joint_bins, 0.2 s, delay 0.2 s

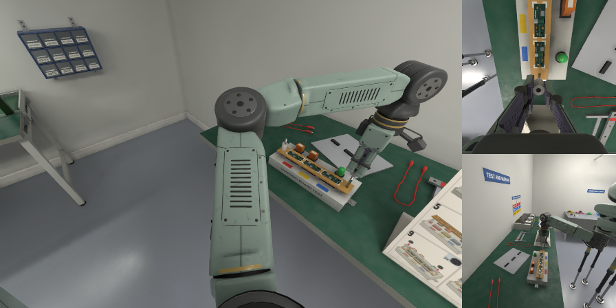R joints -30 111 83 90 69 96 54, 726 -162 152, 0 0 -100, 89 -45 0, 17. Torso joints 616. Base. Head 23 41. Camera 233 33 534, 69 29 -66, 39 -92 0

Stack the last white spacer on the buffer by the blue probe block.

128 127 130 130 129 126 127 0 128 128 128 128 128 128
